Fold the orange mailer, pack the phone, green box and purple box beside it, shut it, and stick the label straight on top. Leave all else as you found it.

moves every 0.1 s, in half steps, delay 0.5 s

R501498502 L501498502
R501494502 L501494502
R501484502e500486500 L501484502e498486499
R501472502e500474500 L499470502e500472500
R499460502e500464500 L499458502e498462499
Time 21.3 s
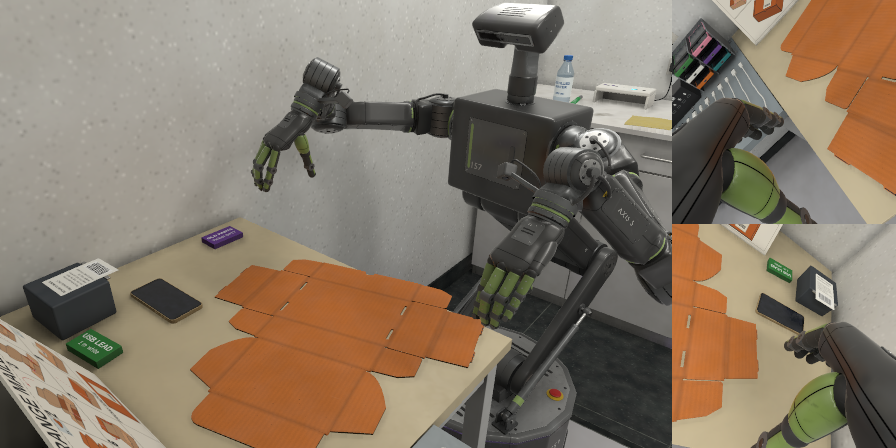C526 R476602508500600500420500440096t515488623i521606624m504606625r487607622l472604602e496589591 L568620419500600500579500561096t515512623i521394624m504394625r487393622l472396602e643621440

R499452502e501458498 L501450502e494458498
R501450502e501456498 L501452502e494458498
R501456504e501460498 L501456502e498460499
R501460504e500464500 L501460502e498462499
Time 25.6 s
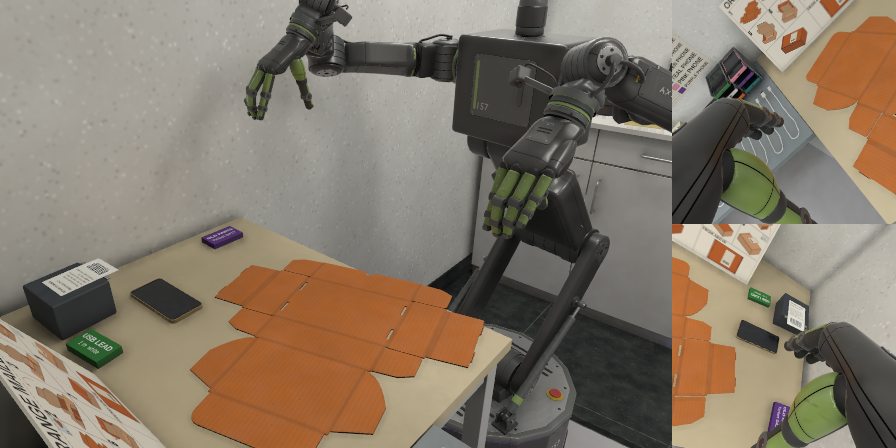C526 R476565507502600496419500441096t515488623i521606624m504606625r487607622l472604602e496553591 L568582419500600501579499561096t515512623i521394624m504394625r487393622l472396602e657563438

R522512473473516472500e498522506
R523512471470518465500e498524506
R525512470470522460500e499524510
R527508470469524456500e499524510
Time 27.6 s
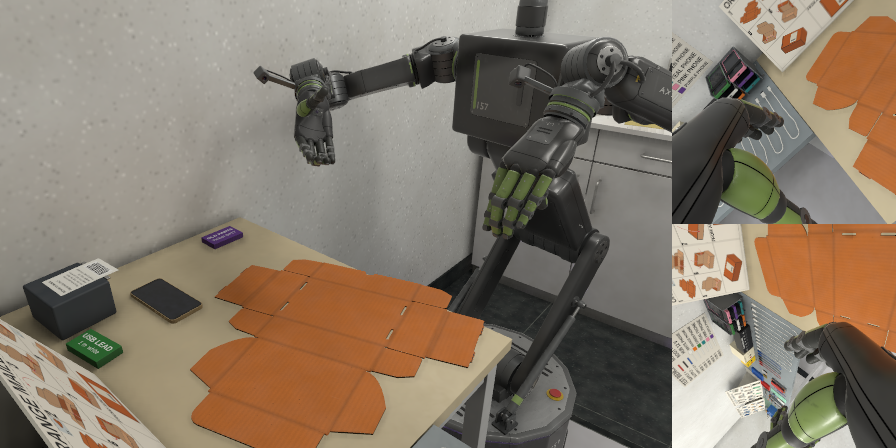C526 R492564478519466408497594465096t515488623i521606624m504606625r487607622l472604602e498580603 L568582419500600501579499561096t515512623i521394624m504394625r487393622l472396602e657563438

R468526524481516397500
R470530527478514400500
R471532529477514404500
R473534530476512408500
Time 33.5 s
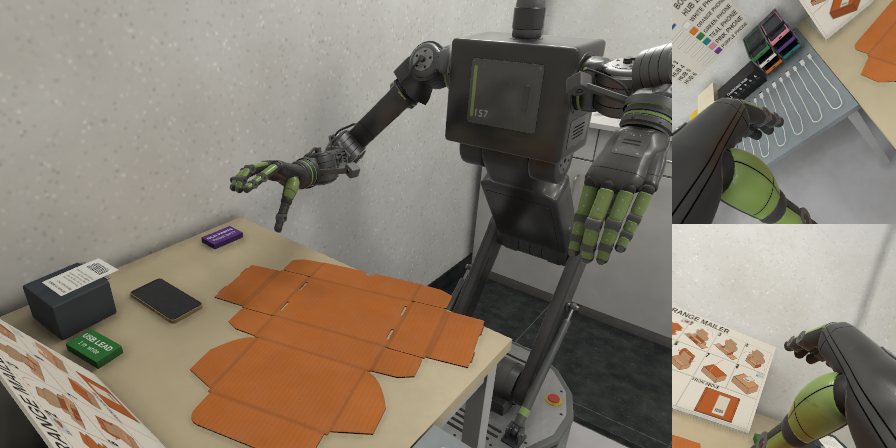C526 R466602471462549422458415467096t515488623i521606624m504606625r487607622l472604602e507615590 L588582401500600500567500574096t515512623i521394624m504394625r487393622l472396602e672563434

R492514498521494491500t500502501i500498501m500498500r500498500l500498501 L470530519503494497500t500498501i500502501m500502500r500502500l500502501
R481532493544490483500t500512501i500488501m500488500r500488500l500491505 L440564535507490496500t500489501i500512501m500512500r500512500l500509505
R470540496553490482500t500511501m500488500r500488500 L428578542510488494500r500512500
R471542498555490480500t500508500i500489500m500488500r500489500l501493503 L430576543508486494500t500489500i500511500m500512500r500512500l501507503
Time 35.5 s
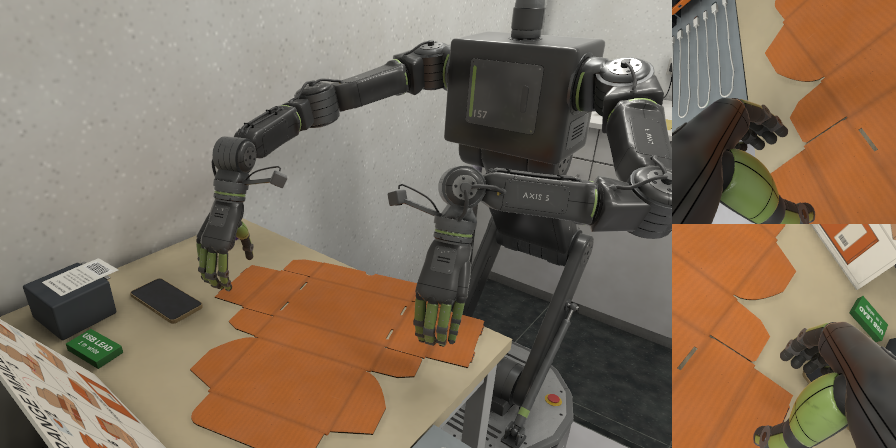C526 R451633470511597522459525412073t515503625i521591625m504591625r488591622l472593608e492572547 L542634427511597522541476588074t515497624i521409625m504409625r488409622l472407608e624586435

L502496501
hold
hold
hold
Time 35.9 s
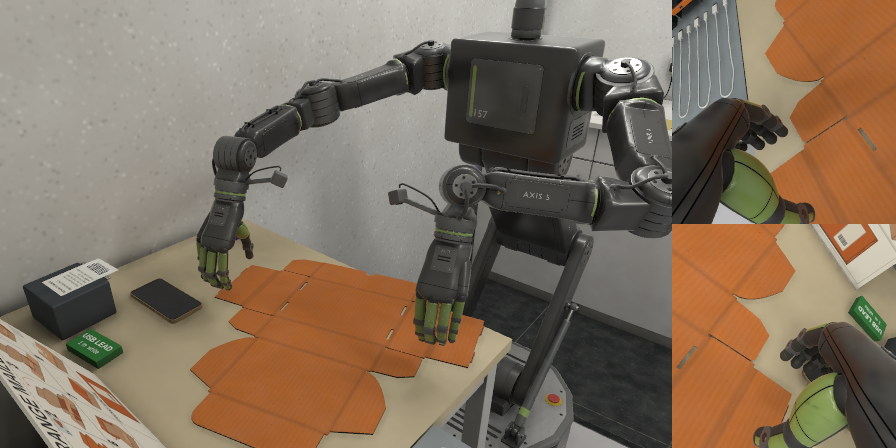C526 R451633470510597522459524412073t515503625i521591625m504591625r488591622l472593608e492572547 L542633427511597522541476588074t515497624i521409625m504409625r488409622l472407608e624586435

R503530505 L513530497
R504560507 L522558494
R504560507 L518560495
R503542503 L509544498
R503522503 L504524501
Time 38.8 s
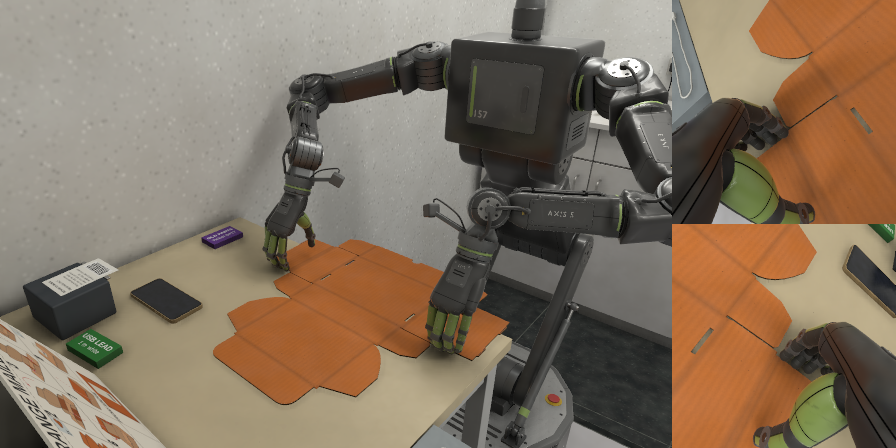C526 R478644504516597518434524429073t515503625i521590626m504590625r488591622l472593608e485575589 L552644436516597518565476572073t515497624i521411626m504409626r488409622l472407608e637589434

hold
hold
hold
R504496499
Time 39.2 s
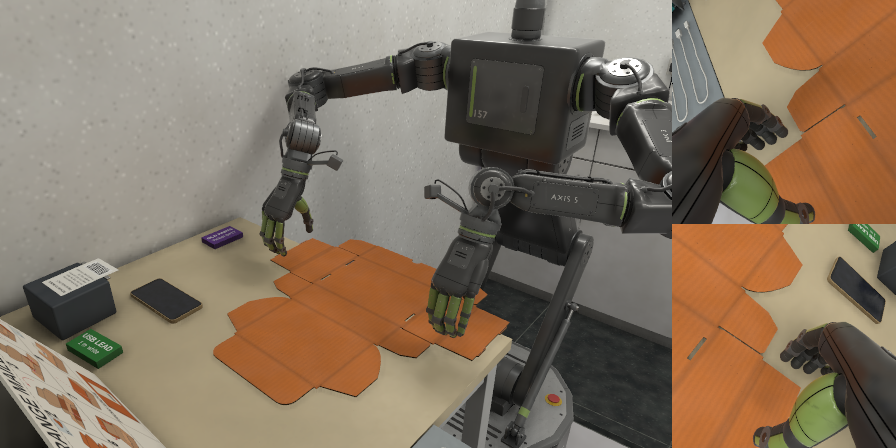C526 R477635504516597518434524429073t515503625i520590626m504590625r488591622l472593608e484573590 L552636436517597518565476572073t515497624i521410625m504409625r488409622l472407608e636586433

hold
hold
hold
Rt504514500i499503501m500514500r500510500l500509496
Rt504517500i501516497m500517499r499516497l499507497
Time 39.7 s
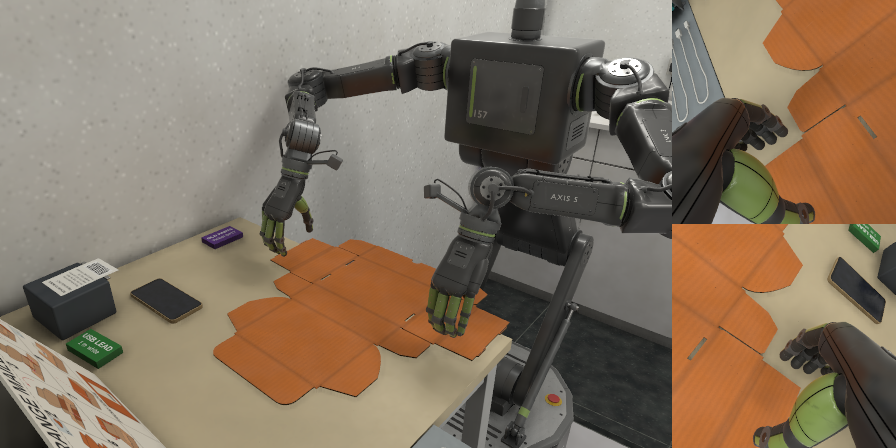C526 R477635504516597518434524429073t515503625i521591626m504590625r488591622l472593608e484573590 L552636436517597518565475571073t515497624i521409625m504409625r488409622l472407608e636586433

Ri501516496m500517498r498516497l498505498
Ri502516495m501517496r498516495l496505497
Ri502516494m501516495r498516494
Ri501515493m500516494r499515493l498505497
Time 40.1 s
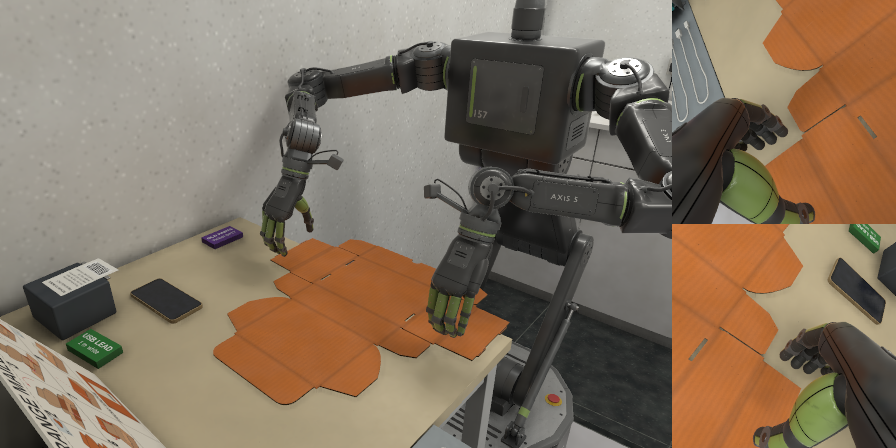C526 R477635504516597518434524429072t516505625i521592626m504593626r488594622l472595607e484573589 L552636435517597518565475571073t515497624i521409625m504409625r488409622l472407608e636586433

Ri501514492m500516493r499512494l499505497
Ri501511493m500513494r500508496l499505497
Ri501509494m500510496r500506498l498505497
Rm500507497r500505498l498505497
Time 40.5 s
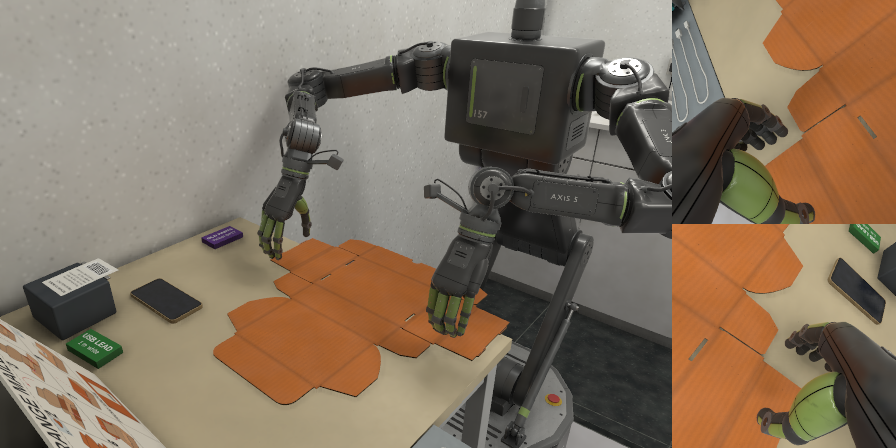C526 R477635504516597518434524429081t519519625i523613621m505617622r485616617l469601604e484573589 L552636435517597518565475571073t515497624i521409625m504409625r488409622l472407608e636586433

Ri500502498m500506497r499505497l498505497
Rm500506497r499504497l499505497
R510498501i500501499m500505497l499505496 L501496498501498502500
R547498496501496498500i500504497m500505497l499505496 L492482485513480506500
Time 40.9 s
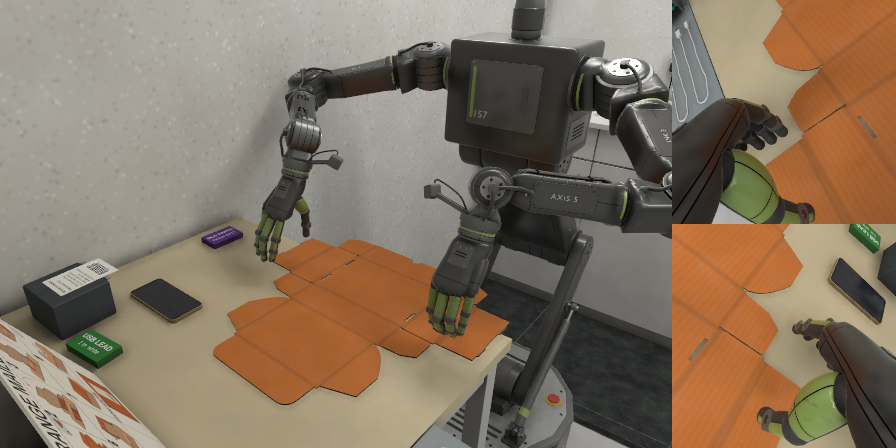C526 R477635504516597518434524429096t519520625i524629611m505635614r485629610l468604603e484573589 L552636435517597518565475571073t515497624i521409625m504409625r488409622l472407608e636586433

R588498491502492499500m500505497 L483470472526462509500
R607498488502492499500i500503498m500504497l498504496e500508471 L478464469532454513500
R610498487502492499500t501500500i500499500m500504497l498504496e501508461 L479464469534454514500
R610496487502490499500t503499500i500499501m500502498l498504496e503512453 L479466469534454514500
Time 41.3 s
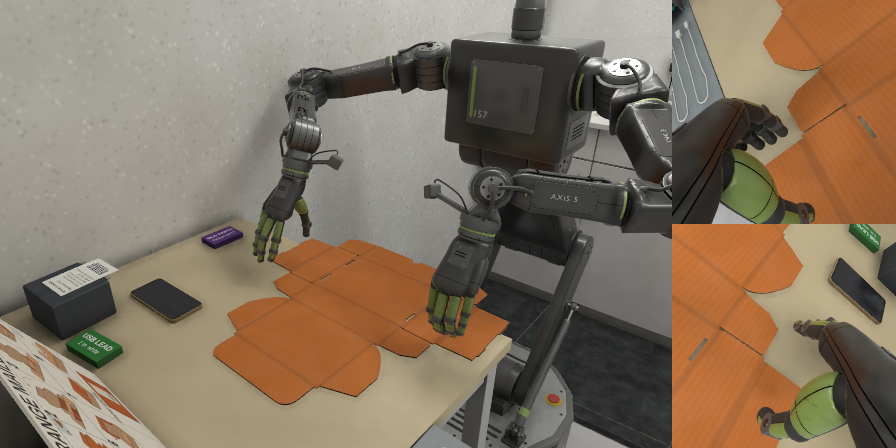C526 R478635504516597518434524429096t519519625i524629612m504643611r484634607l467609599e484573589 L552636435516597519565476572073t515497624i521409625m504409625r488409622l472407608e636586433

R609496489503490497500e504514447 L479470469532452513500
R607498490503490497500l499504496e508516440 L479474469532452511500
R605500490502490499500t502500500l499504496e512518435 L481480472532454511500
R596508491502492499500t502500500l499504496e516522436 L480486474532454513500
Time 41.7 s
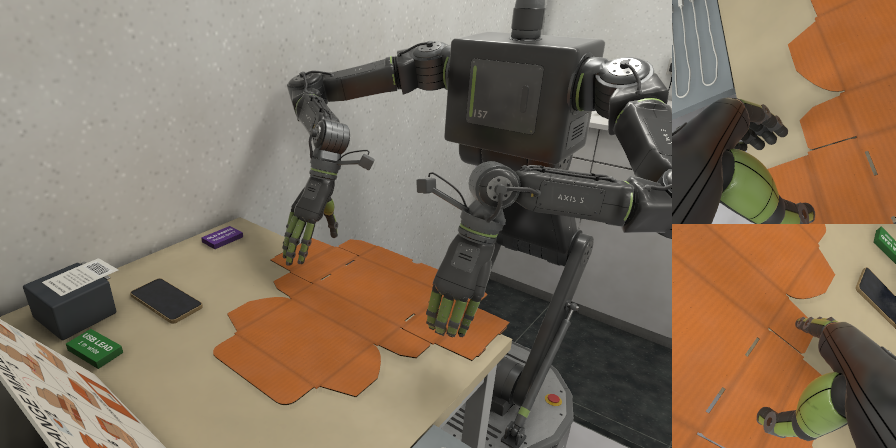C526 R502635501516597520440526425096t520519625i524631609m504649606r484635607l465612597e484574584 L546628429495589545539460583073t515497624i521409625m504409625r488409622l472407608e634586433

R579518493502494499500t502500500l499504496e517526447 L480490474532452513500
R555530497501496498500t502500500l499504496e518528464 L478490473532452513500
R534538499501496498500l499504496e513526483 L478490475532454513500
R516538502l499504496e510522494 L477492477532454513500
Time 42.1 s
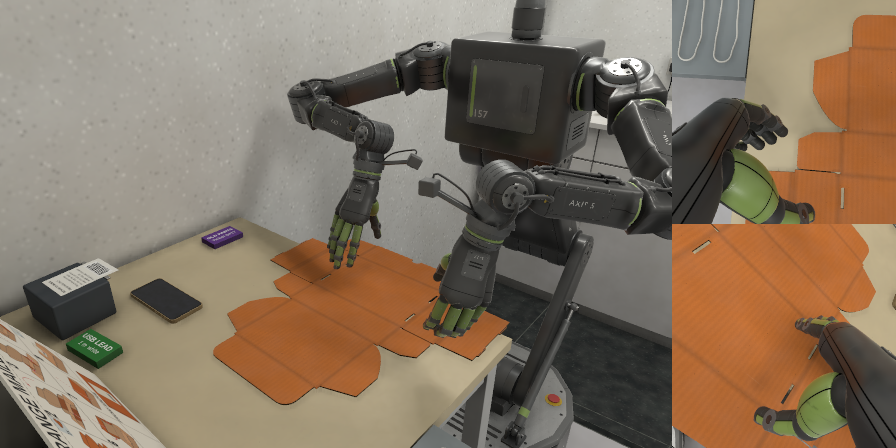C526 R525636498515596523446528421096t523519625i524632609m504649606r484635607l465614595e486578571 L540622423468574560514441580073t515497624i521409625m504409625r488409622l472407608e632586434

R507534504l498504496e506518502 L477492477532452513500
R501518504l498504496 L479496480532452513500
Ri500501499l498504496 L479502480532454513500
Ri501504496m500498503l499504496 L475508477532454513500e492514508
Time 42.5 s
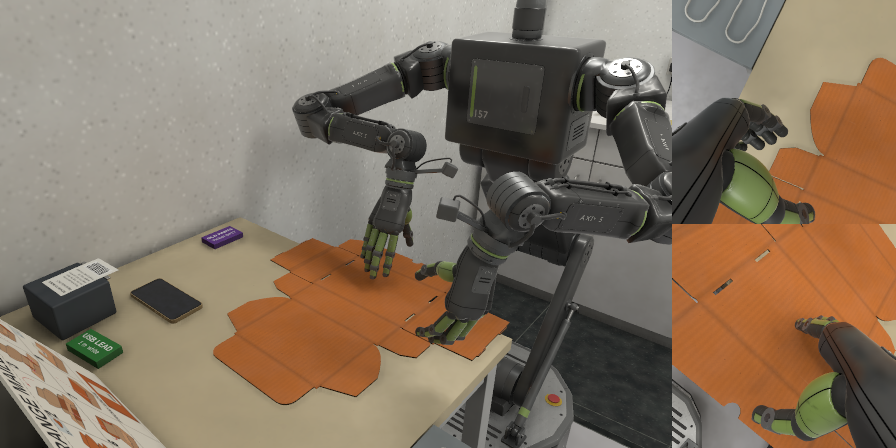C526 R535642496516596525448529420096t524519625i524632609m504649606r484635607l465616594e489584562 L535620417444557560496425566073t515497624i521409625m504409625r488409622l472407608e630589435

Ri501505495m500497504l499504495 L475516478532454511500
Ri502505495m500496506l499504495 L476522481532454511500
Ri502505495m500495506 L478530481530456512500
Ri500503498l499503496 L481548484524464511500
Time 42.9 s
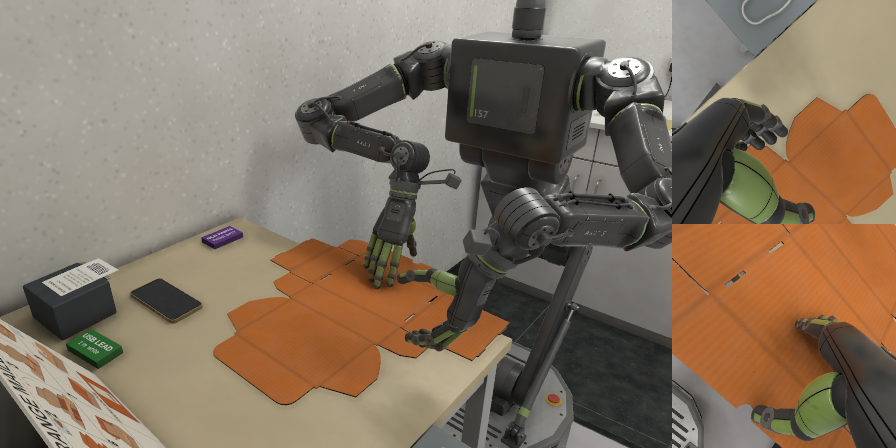C526 R536646497515596524449528419096t525519625i524632609m504651604r484635607l463620589e490586562 L528619411417534544483409538073t515497624i521409625m504409625r488409622l472407608e629592437

Ri499500500m500499500 L486558490517474507500
Ri499498502m500505494 L493538496510486503500
Ri499497503 L498510499
Rt500499500m500505493
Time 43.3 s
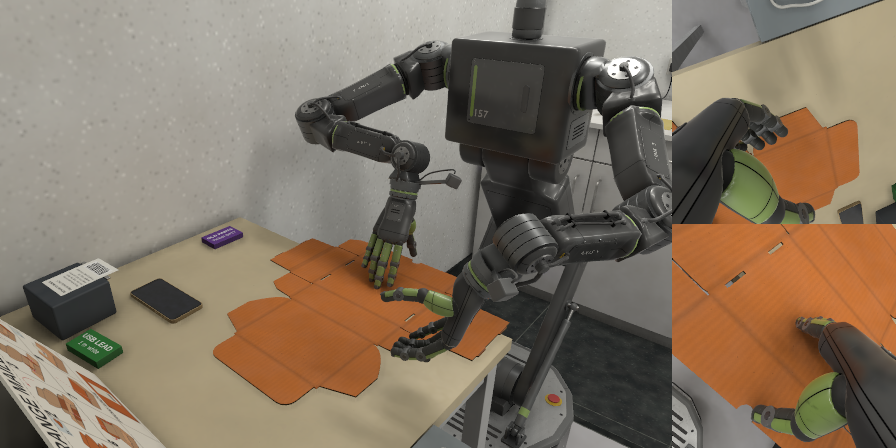C526 R536646497514596523448527419096t525519625i526634608m504650606r484635607l462624585e490586562 L522624406405520522482402512073t515497624i521409625m504409625r488409622l472407608e627597440

Rm500504493r501500500
Rt500498500i500499500m500503495r501500501
Ri500501499m500496504 L501498502
Rt500497501i500499500m500493509 L501498504
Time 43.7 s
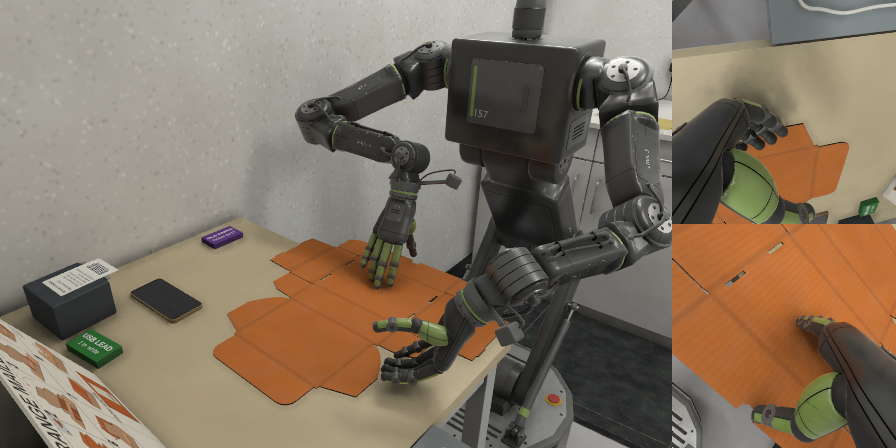C526 R536646497515596523449528419096t525519625i525634608m504654602r484635607l461625583e490586562 L520632403402515512485401502073t515497624i521409625m504409625r488409622l472407608e625601443

Ri499496503r501499501
Rt499498501i499493505m500494507r501498501
Rt499499500i499493506m500492509
Rt499499500m500491510r500499500
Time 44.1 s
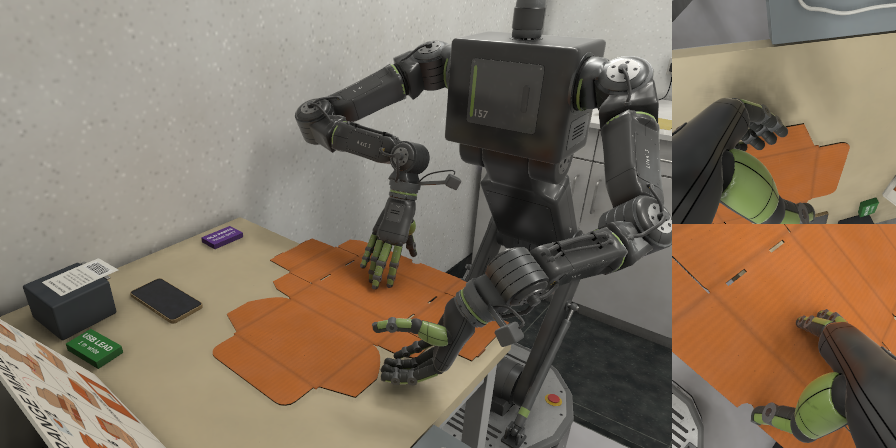C526 R536646497515596524449528419096t525517625i525634607m504656597r484635607l461625583e490586562 L520632403402516512484401502073t515497624i521409625m504409625r488409622l472407608e625601443

R503504505t500499500i499494505m500490510r500500499
R502506507t501500500i499497502m500489510r499501499
R504510507t501501500i500499500m500493506
R504510509t501503499i501503497m500496503
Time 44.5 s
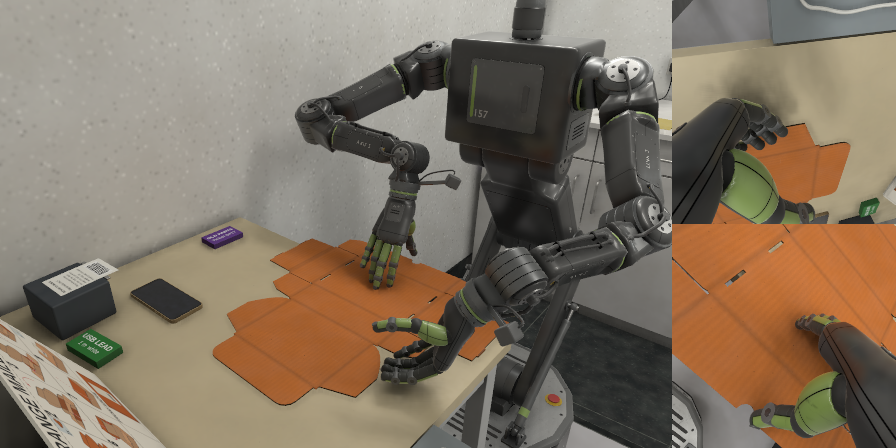C526 R536646496515596523448527419096t524514626i524630610m504651604r485634608l461625583e490586562 L520632404402516512484401502073t515497624i521409625m504409625r488409622l472407608e625601443

Rt500503499i502506495m501498501
Rt500503499i502507495
Ri502504497m502495504
Ri501500500m502492507
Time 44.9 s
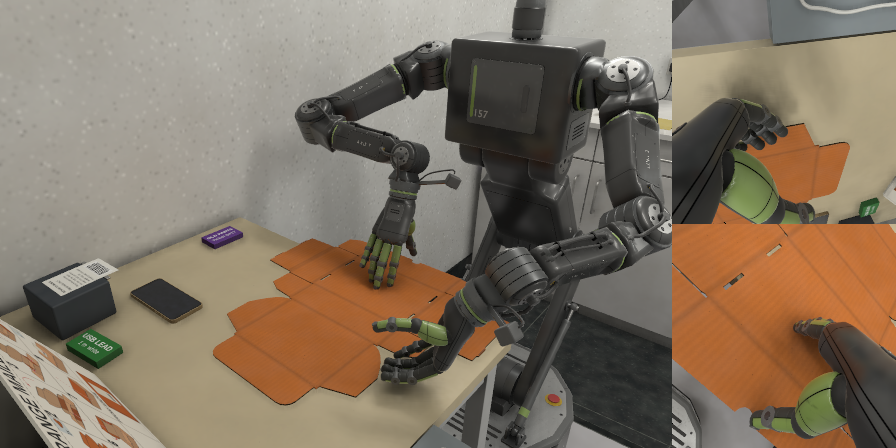C526 R536646496514596522448526419096t524514626i524628612m504649607r484634607l461625583e490586562 L520632404402516512484401502073t515497624i521409625m504409625r488409622l472407608e625601443

R501510504498500501500i499497503m501490510r501500501
R502518507487500511500t500499500i498496504m501493508
R504522509479500517500t500498501i498495504
R504524509476500518500t500497501i498495504m500495506
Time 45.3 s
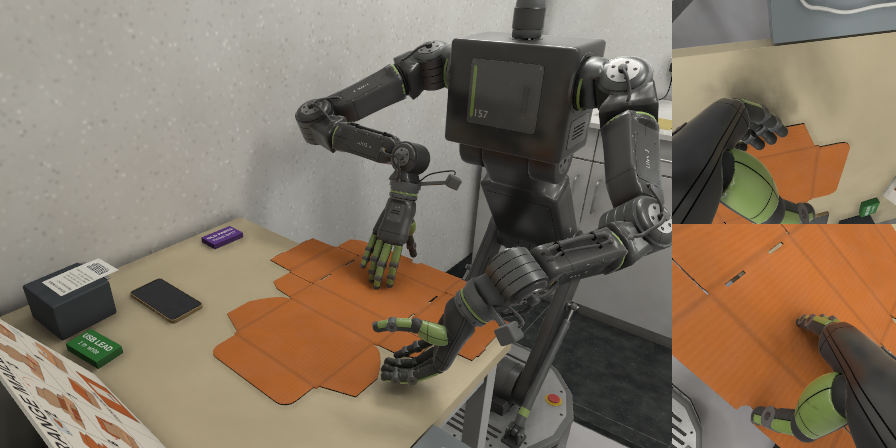C526 R536646497514596523448527419096t525518625i526635606m504652603r484635607l461625583e490586563 L520632404402516512484401502073t515497624i521409625m504409625r488409622l472407608e625601443

R504526507476500520500t502494500m499496504
R504526507477502523500t501491499i498498501m498499501r499500499e513530506
R502528507477502523500t501496498i499502498m498501498e516530502
R500528506475500524500t502501497i500504496m498504494e517534507
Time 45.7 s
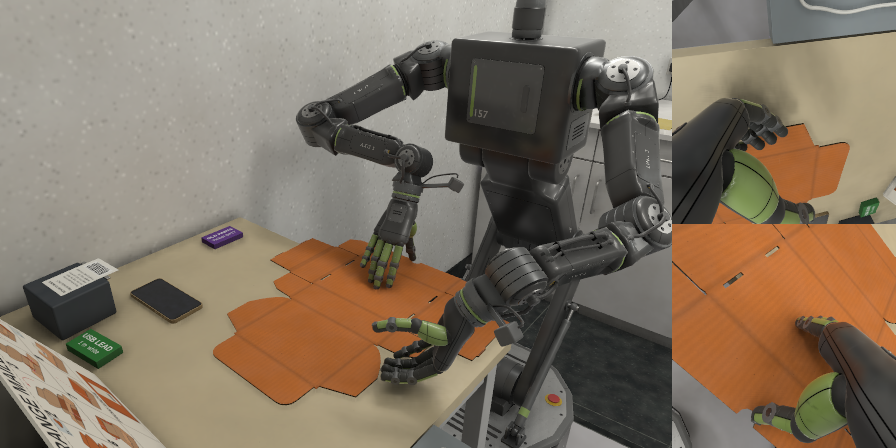C526 R536649496505599511447513416096t524517625i525632609m505648607r485635608l461625583e491590565 L520632404402516512484401502073t515497624i521409625m504409625r488409622l472407608e625601443

R501518504481500517500t503506497i502503497m499504495 L489496511500502500500
R501506504492500508500t503509496i503501499m501502498 L466496524500508500500
R499500502t503505498i501498502 L452496532500512500500
Rt501502501m501499502 L447496533498514499500
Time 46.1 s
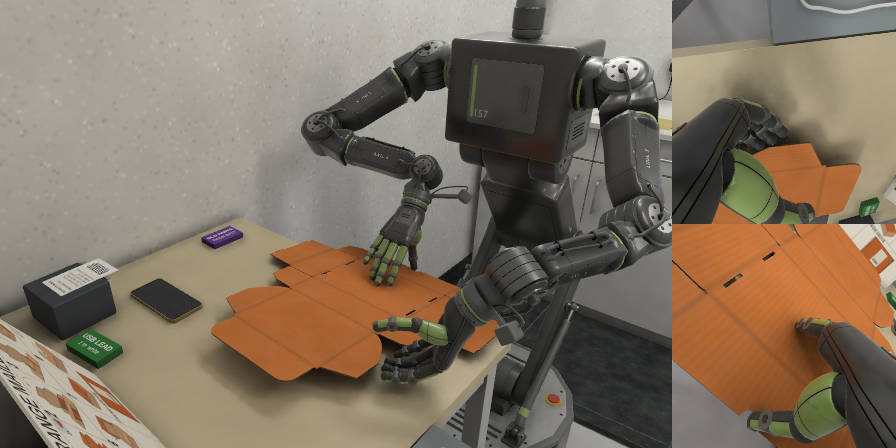C526 R536654496488599492446487417096t527509624i523631609m504647609r484635607l461625583e494597566 L520632404402516512484401502073t515497624i521409625m504409625r488409622l472407608e625601443

Rt496500503 L447496533498514499500
Rt495500504 L449496534500514500500
R499492502505500495500t496496503 L463498527500510500500
R499482502516500486500t498496502 L484498514
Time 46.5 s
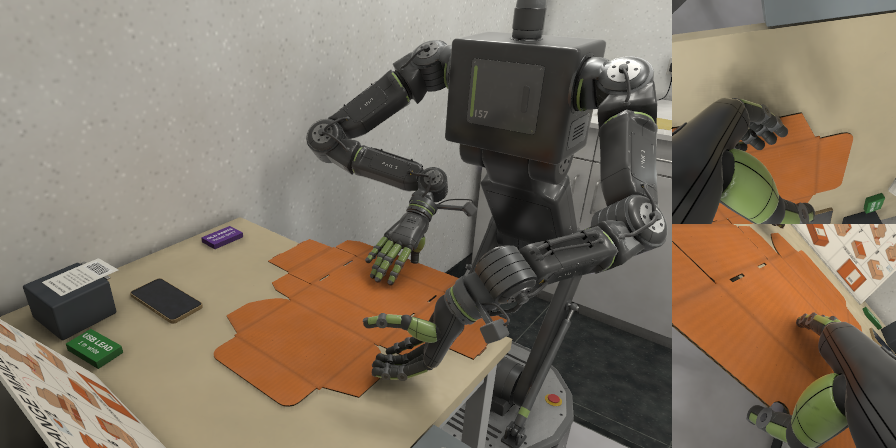C526 R536657496480597483448475418096t530518620i525634607m504650605r484635607l461625583e496600567 L514632408403516517485401502073t515497624i521409625m504409625r488409622l472407608e619600444

R500476500522500479500
R501474498525500476500t499501500
R499476498527500476500t499503500e482462489
R499476498527500478500i500499501e485462486
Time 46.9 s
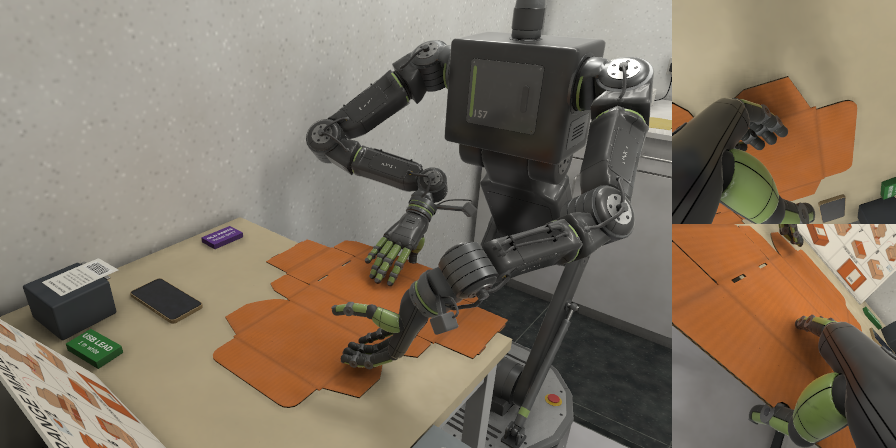C526 R535656496481597485448477418096t526516625i525632609m504650606r484635607l461625583e496600567 L503632415405516527485401504073t515497624i521409625m504409625r488409622l472407608e608597447

R500482500524500480500t502500499e489468487
R502490501524500480500t502497498i499497503e493478488
R505502505524500482500t502498499m501499500
R509516511523500486500t500501499i499495504r501500501
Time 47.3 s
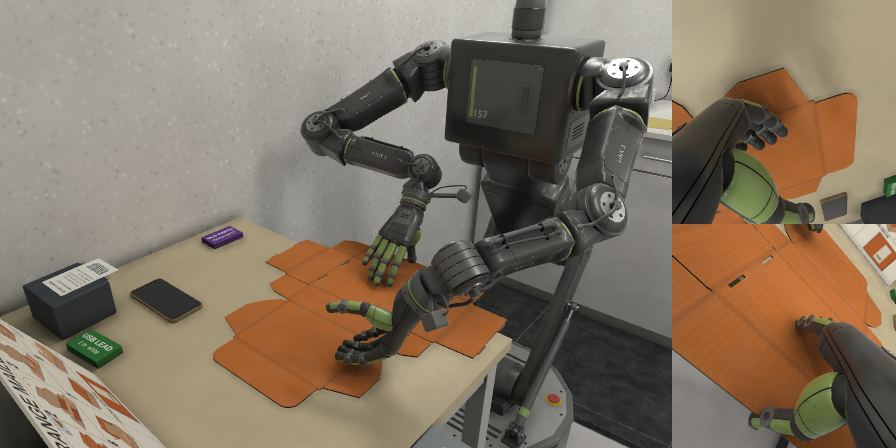C526 R536651497501600506446505416096t524515625i525632608m504650606r484635607l461625583e492593566 L503632415405516527485401504073t515497624i521409625m504409625r488409622l472407608e608597447

R511526511520500489500t498496502i500493506m503496504r501498502
Rt498496503i502493505m504491509r502495505
R507528512t495496503i504493506m506488512r503492507
Rt492496500i505496503m507488512r504490508
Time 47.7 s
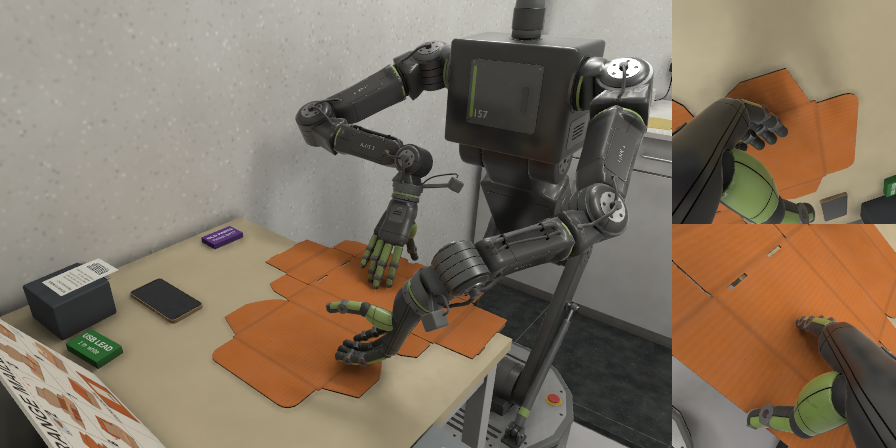C526 R536648497512597519447523418096t527511625i524634607m503652603r483636606l461625583e490587563 L503632415405516527485401504073t515497624i521409625m504409625r488409622l472407608e608597447

R510528515518496488500t493496499i506500500r504490507
Rt496500498i506503496m506489510r503493505
Rt499501499i504505495m504488511r501495503
R513528514t500499500i503505495m503487512r500495503
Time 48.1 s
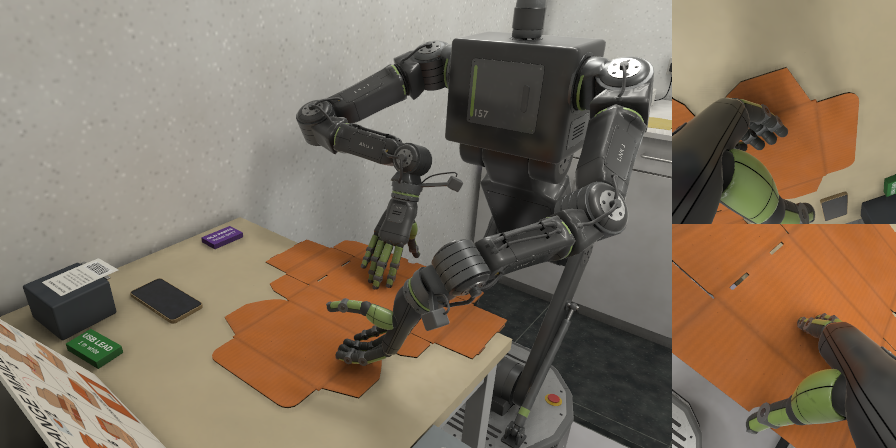C526 R536647497513597520446524419096t524509628i524633608m504652603r484636606l461625583e491587563 L503632415405516527485401504073t515497624i521409625m504409625r488409622l472407608e607597447

Rt502496500i501505495m501487512r498495503
Rt500495500i498505495m500486513r497494504 L504500495
Rt499497500i495504496m501486513r497493506
Rt498499500r499492507
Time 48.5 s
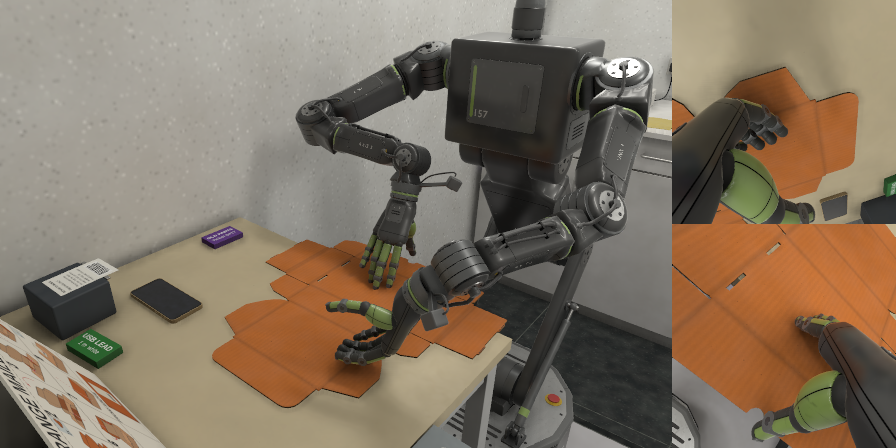C526 R536647497513597519446523419096t518508626i527634607m506652603r486636607l461625583e490587563 L503632416405516527485401504073t515497624i521409625m504409625r488409622l472407608e607597447

Rt499501500i497502498m504486513r501492507
Rt500502500m506486513r503491508
R508526515518498488500t502492498m505493507r503495504
Rt501496499m503497503r502499501
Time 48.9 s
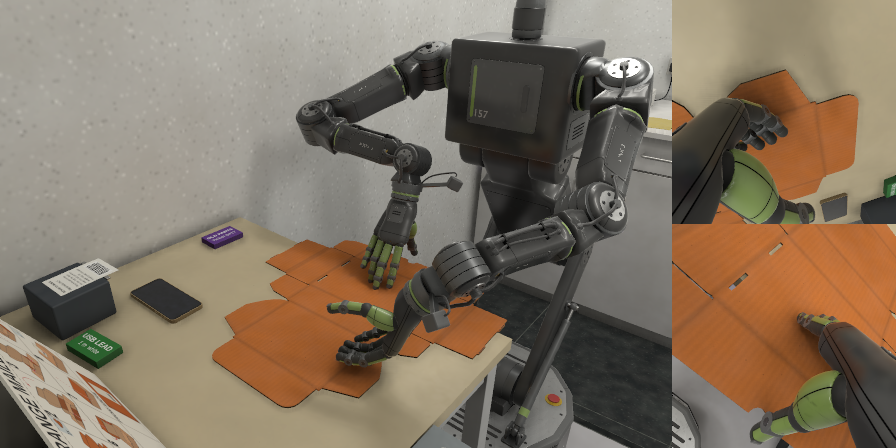C526 R537647496513597520447524419096t518503627i524639602m502652603r482636606l461625583e491587563 L503632415405516526485401504073t515497624i521409625m504409625r488409622l472407608e607597447

Rt500503500m502495505r502498501
Rt499506501m503490510r502497502
R506524510m504487513r503495504
Rm505487513r504491507
Rm506487513r505488509
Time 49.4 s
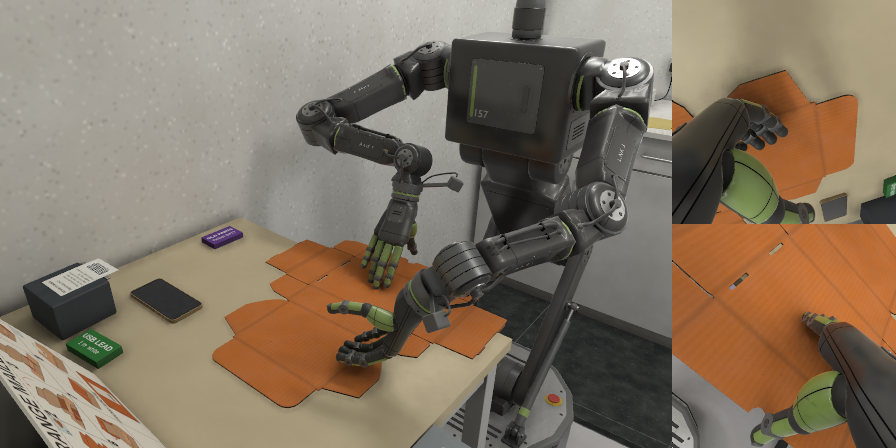C526 R537648497513597520447524419096t518499625i522641601m503654600r483638605l461625583e491587562 L503632415405516526485401504073t515497624i521409625m504409625r488409622l472407608e607597447

Rm507487513r505486510
Rm506486513
Rr503488509
Rm504486512r501490508
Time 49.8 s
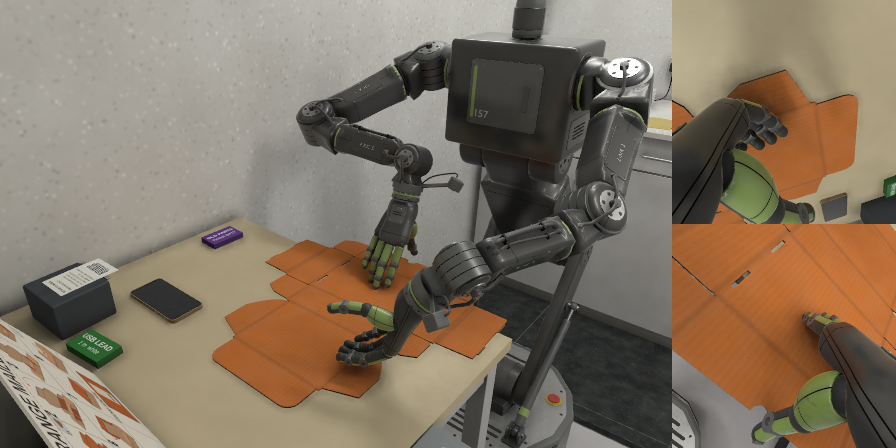C526 R537648497513597520447524419096t517505626i522641601m503654600r484638604l461625583e491588562 L503632415405516526485401504073t515497624i521409625m504409625r488409622l472407608e607597447

Rt500501500m503487512r500491508
Rm502488511r499491508
R509524513m502490510r498491507 L505498497
R500510508515494490500m502490510r499492506 L523498486500494500500
R489494501513492491500m503491509r499496502 L544500475500486500500e550514483
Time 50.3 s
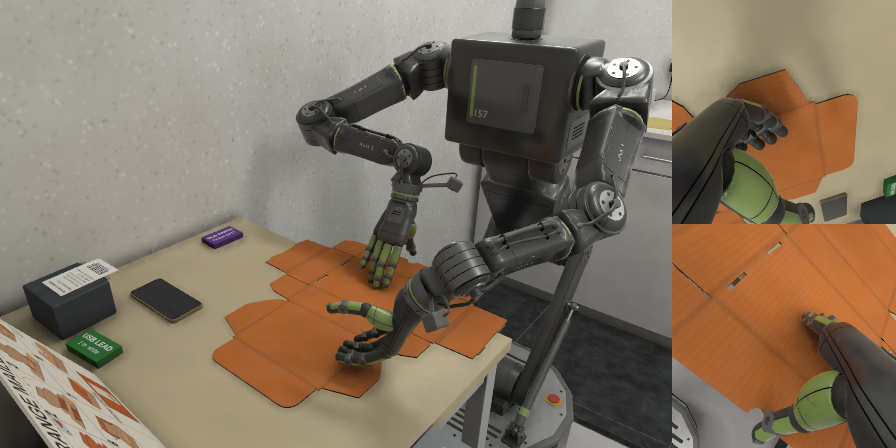C526 R536647497513597520446523419096t517505626i522641601m505652603r485635607l461625583e491587563 L503632415405516526485401504073t515497624i521409625m504409625r488409622l472407608e607597447

R483490493506494493500t500499500m503490510r499500499 L554500469500484500500
R481494484501496498500r499505495 L554496469499484502500
R484508483495498503500m500499501r501504497 L554496471499484502500
R487522486488500505500m497508493 L549498472500486500500
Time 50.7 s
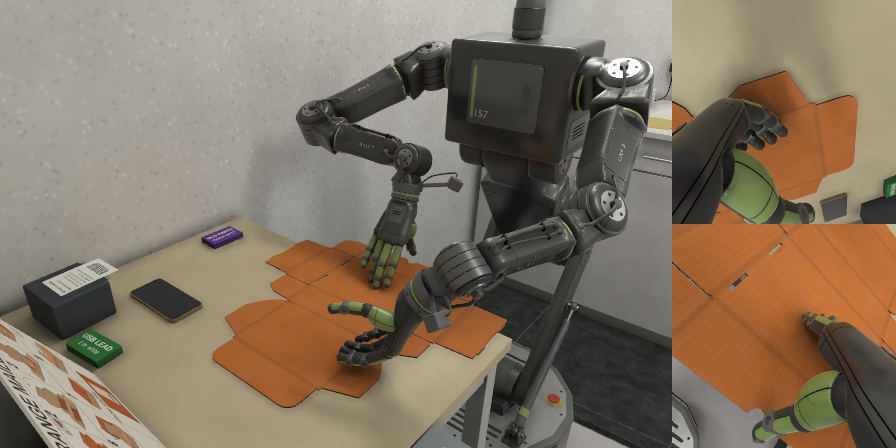C526 R536647496512597521447524418096t517506626i522641601m504651605r484634609l461625583e490587562 L505632413404516525485401504073t515497624i521409625m504409625r488409622l472407608e610597446

R493526494484500512500m495509491 L530498483500492500500
R499522502483500518500m493508491
R504516507480500519500m495505493
R504512507478500519500t503495499m501501498
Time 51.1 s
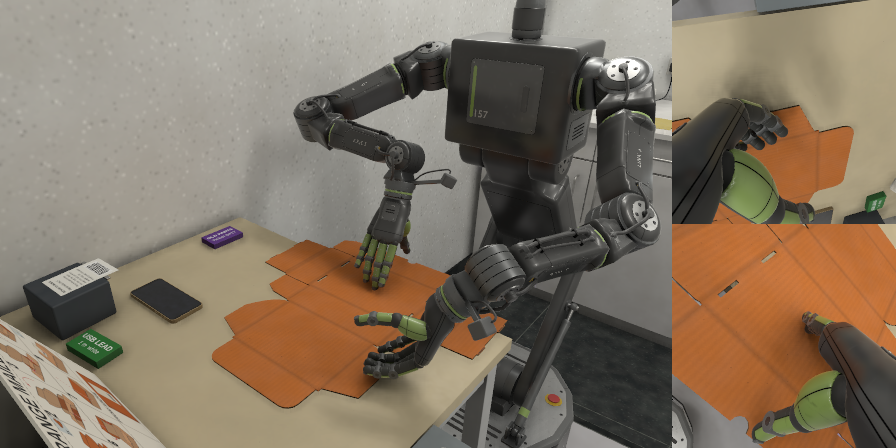C526 R532646493510598518450521416096t517505626i522641601m507642613r483635606l461625583e489585563 L518632405402516511484401502073t515497624i521409625m504409625r488409622l472407608e623601443

R504512507478500519500m504498502e508522508
R505512505478500519500m504497504e509522507 L502498501
R505510504476500518500t503497500e513526506
R505510504478500519500t503498500e513526506
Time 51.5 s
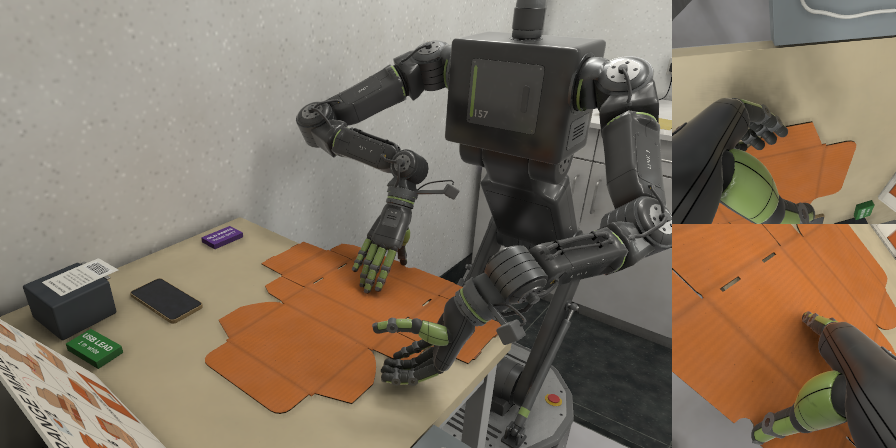C526 R531650492497600504449502414096t517504626i522641601m500652602r484635607l461625583e491590566 L520632403402516509484401502073t515497624i521409625m504409625r488409622l472407608e626602443

R503506503487500511500t504498500
Rt506498499
Rt505498499
Rt504498499
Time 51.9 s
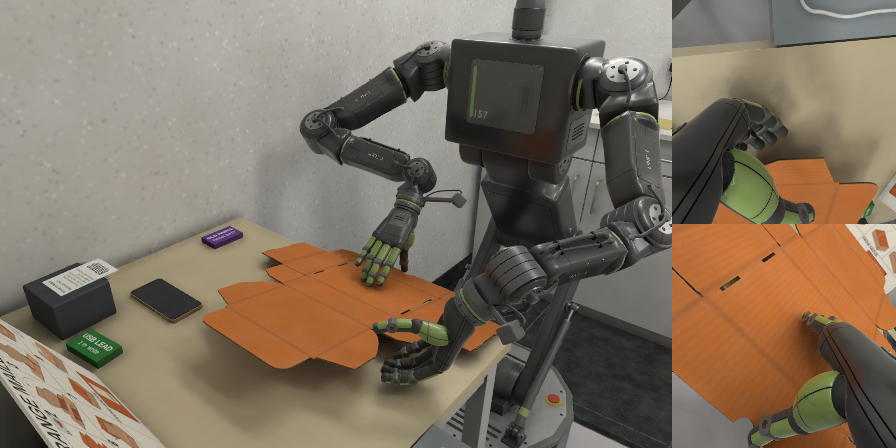C526 R531653492485598489450483415096t520500625i522641601m504650605r484635607l461625583e493595567 L520632403402516509484401502073t515497624i521409625m504409625r488409622l472407608e626602442

R499500502499500502500t502498499
Rt502497499
Rt502497499 L501496504
Rt502497500
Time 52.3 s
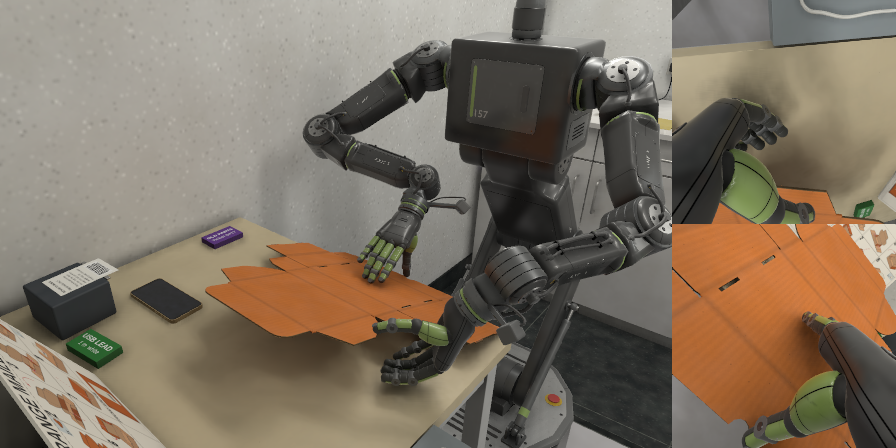C526 R531653492480597483451475417096t526496625i522641601m504649606r484635607l461625583e494597568 L520632403402516509484401502073t515497624i521409625m504409625r488409622l472407608e626601443

Rt502498500 L501498504
R502498501
Rt495500500
Rt488502500
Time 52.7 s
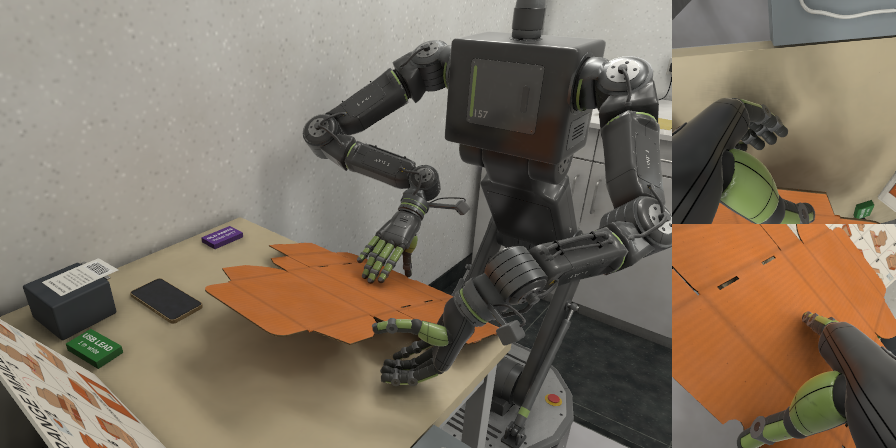C526 R531653492479596483451475417096t529493623i522641601m504649606r484635607l461625583e494597568 L520632403402516509484401502073t515497624i521409625m504409625r488409622l472407608e626602443

Rt482503500
Rt484503500
Rt495501500 L497496503
Rt503500500 L480496513500504500500
